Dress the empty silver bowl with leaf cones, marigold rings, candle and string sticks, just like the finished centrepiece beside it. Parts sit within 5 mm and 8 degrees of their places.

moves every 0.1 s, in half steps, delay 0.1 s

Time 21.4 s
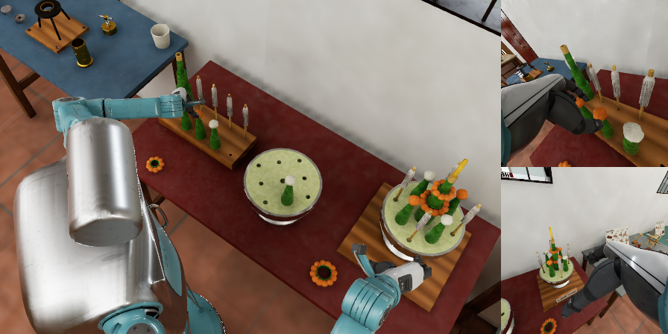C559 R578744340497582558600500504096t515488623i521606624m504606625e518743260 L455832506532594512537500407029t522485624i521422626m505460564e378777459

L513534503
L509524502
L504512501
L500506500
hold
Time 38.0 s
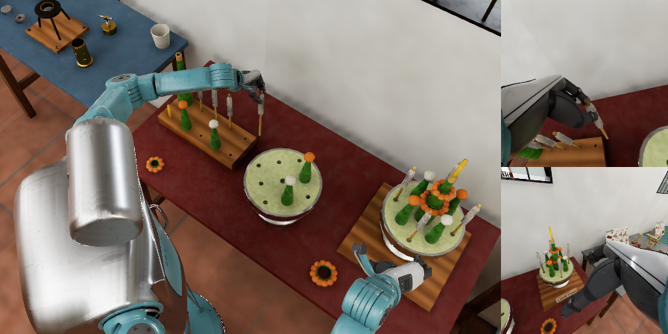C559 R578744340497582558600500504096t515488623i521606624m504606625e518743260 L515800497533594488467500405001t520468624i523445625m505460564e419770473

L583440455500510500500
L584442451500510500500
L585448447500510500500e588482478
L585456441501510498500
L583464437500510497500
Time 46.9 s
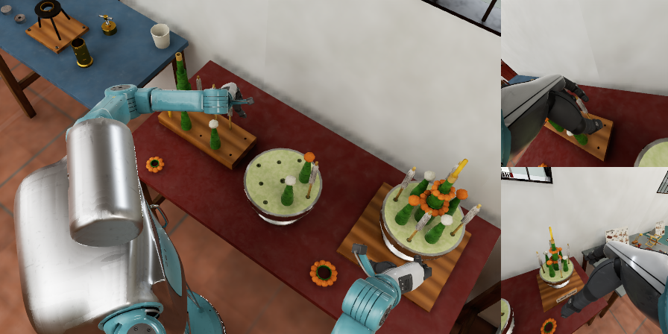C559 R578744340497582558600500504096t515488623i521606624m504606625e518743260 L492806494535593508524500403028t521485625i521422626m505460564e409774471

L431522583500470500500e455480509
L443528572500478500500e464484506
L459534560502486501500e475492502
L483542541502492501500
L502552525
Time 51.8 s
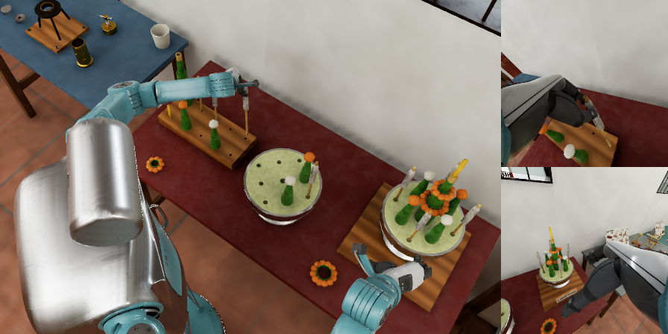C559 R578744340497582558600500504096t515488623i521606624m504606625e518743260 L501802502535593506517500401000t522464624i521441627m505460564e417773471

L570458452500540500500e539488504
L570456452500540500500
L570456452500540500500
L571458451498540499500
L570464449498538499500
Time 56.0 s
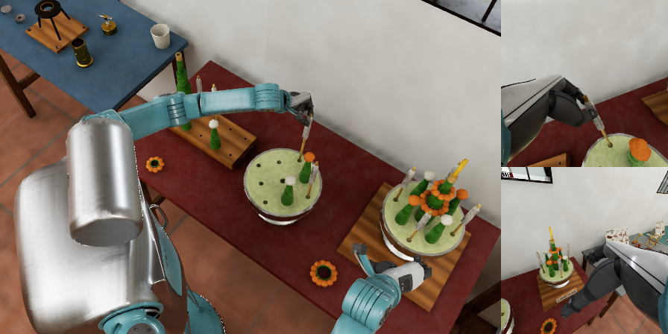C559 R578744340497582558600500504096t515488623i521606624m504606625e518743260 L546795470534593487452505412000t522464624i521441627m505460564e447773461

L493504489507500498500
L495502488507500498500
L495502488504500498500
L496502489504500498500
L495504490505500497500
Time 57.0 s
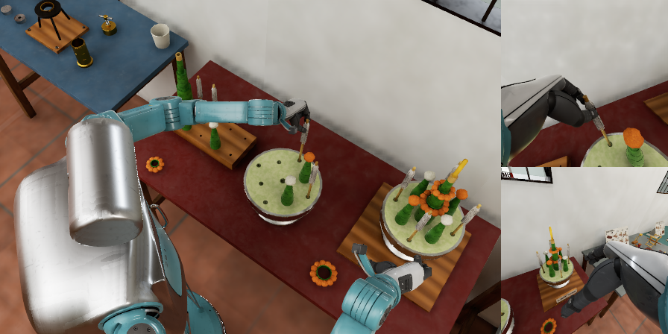C559 R578744340497582558600500504096t515488623i521606624m504606625e518743260 L544797465538593495452515413000t522464624i521441627m505460564e444776460

L498510499
L498512499
L500512500
L500512500
L500512500
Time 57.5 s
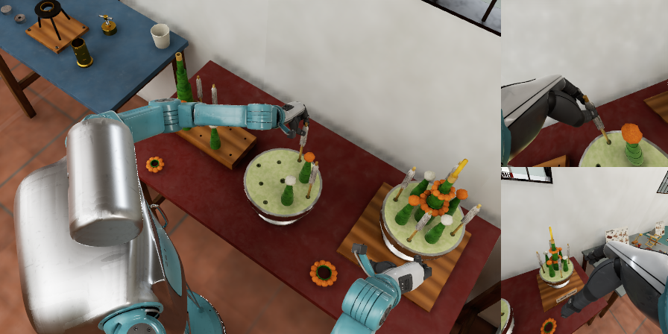C559 R578744340497582558600500504096t515488623i521606624m504606625e518743260 L544800465538592495452515413000t522464624i521441627m505460564e443777460

L500512500
L500510500
L500510500
L500508500
L500506500
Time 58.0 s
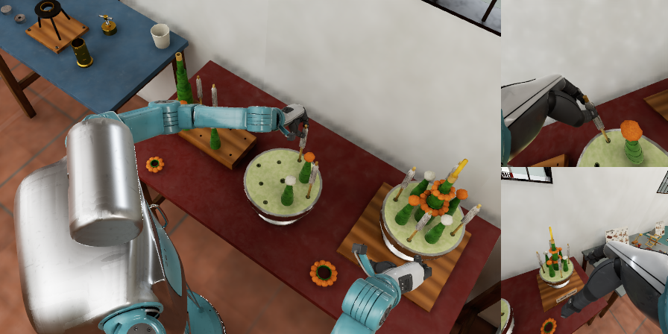C559 R578744340497582558600500504096t515488623i521606624m504606625e518743260 L544803465538592495452515413000t522464624i521441627m505460564e443778459

hold
hold
Lt497509501i501493500
Lt495513502
Lt494516502i502493500
Lt498505501i500501498
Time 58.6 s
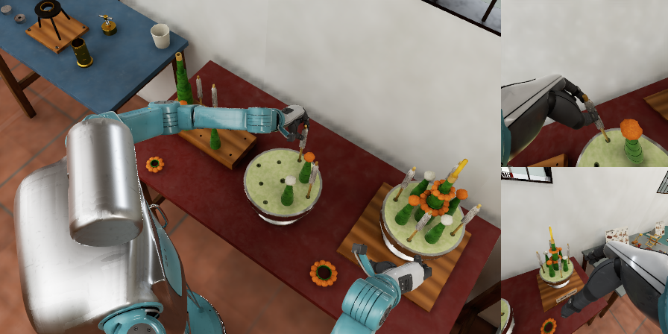C559 R578744340497582558600500504096t515488623i521606624m504606625e518743260 L543803465538593495452515413012t518474625i522434627m505460564e443779459

Lt502496500i500505499
Lt503492499i499506499
Lt502493499
hold
Lt501498500
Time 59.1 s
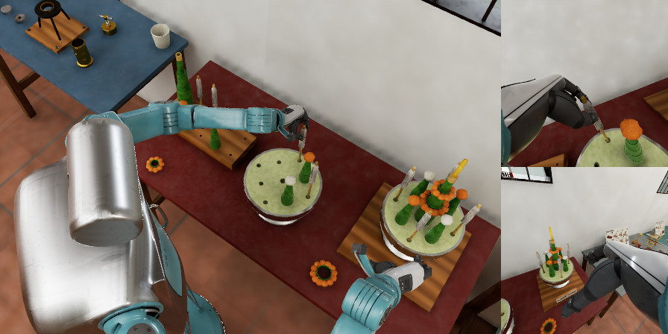C559 R578744340497582558600500504096t515488623i521606624m504606625e518743260 L543803465538593495452515413003t520469625i521440625m505460564e443779459

hold
hold
hold
Lt500504500i500497500
Lt501515500i499493500
Lt501515500
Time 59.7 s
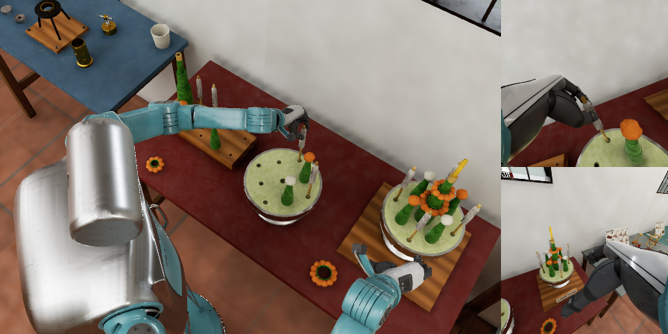C559 R578744340497582558600500504096t515488623i521606624m504606625e518743260 L543803465538593495452515413006t521470625i521439625m505460564e443778459

Lt500512500i500493500
Li500492500
Li501491500
Li500492500
hold
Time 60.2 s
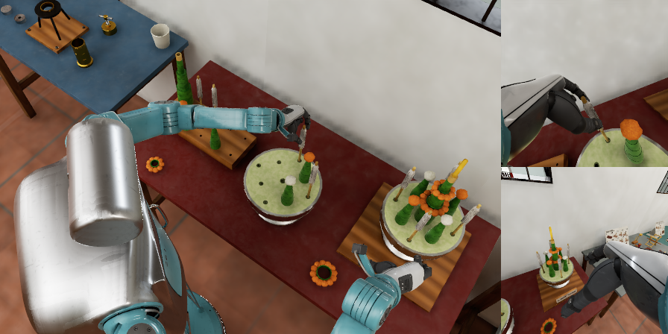C559 R578744340497582558600500504096t515488623i521606624m504606625e518743260 L543803465538593495452515413026t521484625i521426625m505460564e443778459

hold
Li500499500
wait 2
L484500510
L462502523500498500500e462494526
L438504542500492500500
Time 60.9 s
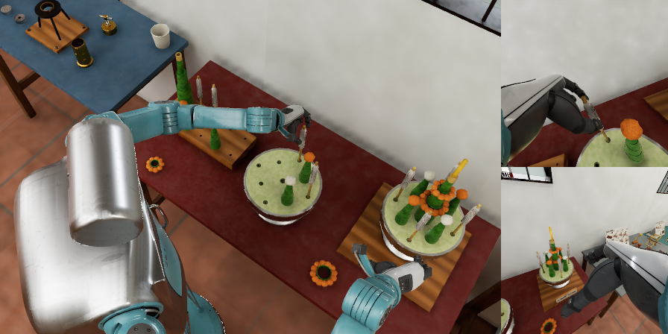C559 R578744339497582558600500504096t515488623i521606624m504606625e518743260 L541803466538593495452515413029t521485625i521422625m505460564e439778462

L425506554499486502500
L415508562497478503500
L414508563496470502500
L414506560495466503500
L417506560495464503500e447484518
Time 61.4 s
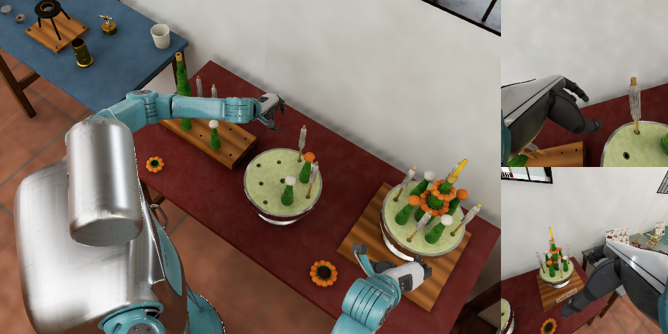C559 R578744340497582558600500504096t515488623i521606624m504606625e518743260 L521805480537593500469513406029t521485625i521422625m505460564e422776469

L418506559495462503500e450482518
L419508560495462503500e453482515
L418508559495462503500e454484513
L418506559496462502500e456482512
L418508559494462500500e457480510
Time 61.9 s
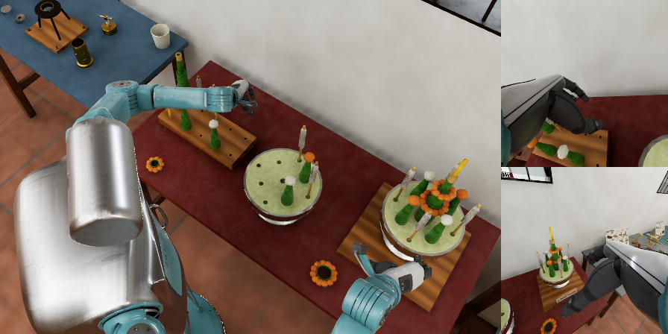C559 R578744340497582558600500504096t515488623i521606624m504606625e518743260 L499807496534594507502507400029t521485625i521422625m505460564e409772473

L421506559494462500500e458478509
L421508559494462500500e462478507
L422510557494462500500e464480506
L419512560494466500500e462478504
L422514560497470500500e462476504
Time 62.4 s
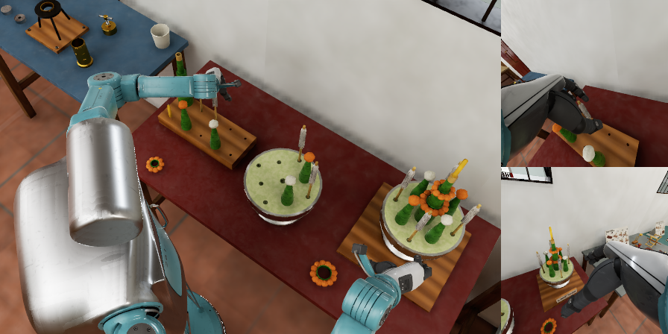C559 R578744340497582558600500504096t515488623i521606624m504606625e518743260 L476809513531594514537501407029t521485625i521422625m505460564e398766474

L436520553497478500500
L456528542497486500500
L481540528
L501550517502498501500
L512550510
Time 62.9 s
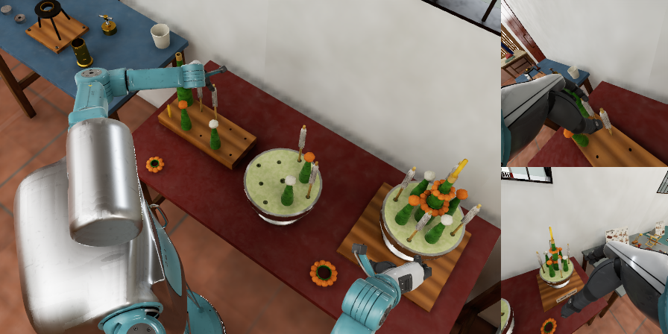C559 R578744340497582558600500504096t515488623i521606624m504606625e518743260 L467818523529594516548500412029t521485625i521422625m505460564e395766473

L513544509
L510534506
L507522504
L504512501
hold
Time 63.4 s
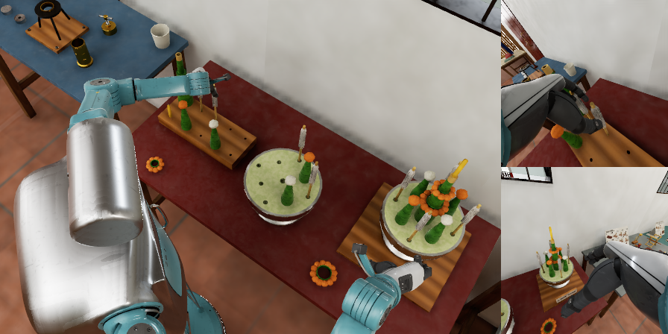C559 R578744340497582558600500504096t515488623i521606624m504606625e518743260 L469825524529594516548500412029t521485625i521422625m505460564e399771471

hold
hold
hold
L502508501
L504514501
L506518502
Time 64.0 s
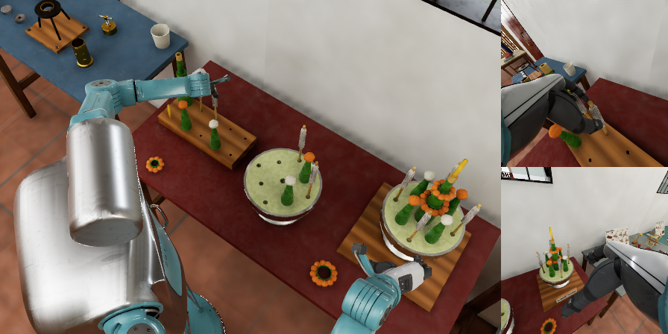C559 R578744340497582558600500504096t515488623i521606624m504606625e518743260 L470827525529594516548500412029t521485625i521422625m505460564e399772471

L506516502
hold
hold
L499500502
hold
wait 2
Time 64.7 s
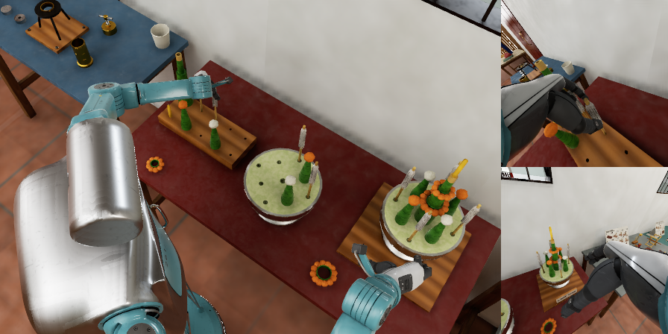C559 R578744340497582558600500504096t515488623i521606624m504606625e518743260 L470829525529594516548500412028t521485625i521423625m505460564e400774470

Lt500490500i500508500
Lt499485500i502507501
Lt499485500i502507501
Lt500487500i501507501
Li500507500
Li499507500
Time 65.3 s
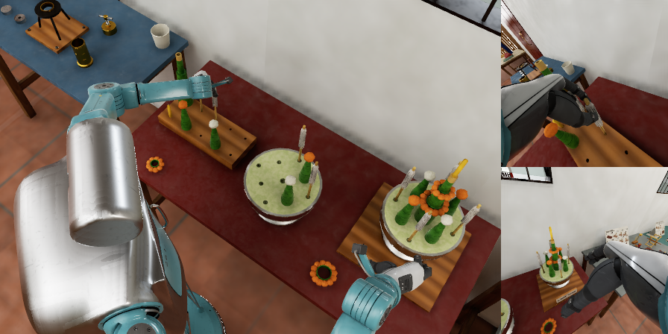C559 R578744340497582558600500504096t515488623i521606624m504606625e518743260 L470829525529594516548500412004t521466625i522434627m505460564e400774470

Li499508499
Li499508499
Lt500499499i499509498
Lt500498498i499509498
Lt500496498i499509498
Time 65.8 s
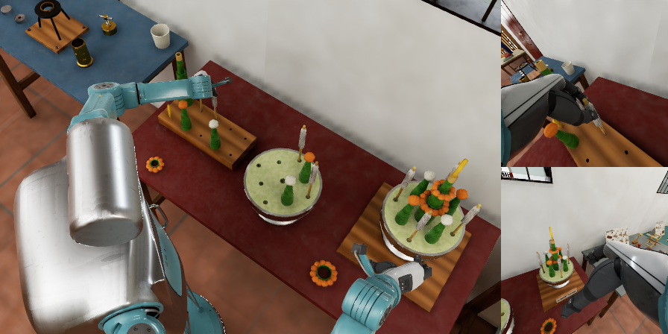C559 R578744340497582558600500504096t515488623i521606624m504606625e518743260 L470829525529594516548500412001t520467625i521443626m505460564e400774470

Lt500492497i499509497
Lt501489497i499510497
L500490500t501486496i500511496
L500472500t503482495e495482512
L500452500
L501442498
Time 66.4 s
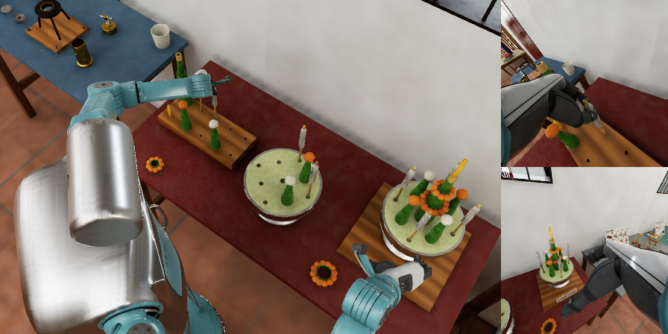C559 R578744340497582558600500504096t515488623i521606624m504606625e518743260 L470826525529594516548501412000t521466625i522443626m505460564e399771472

L505438491t500498500i498503498
L514436478498504499500i497504498
L528438455498512499500t499497500i497505498
L542442433500520500500t500495499i498509497
L548448420500528500500t501492498i500511496e510490506
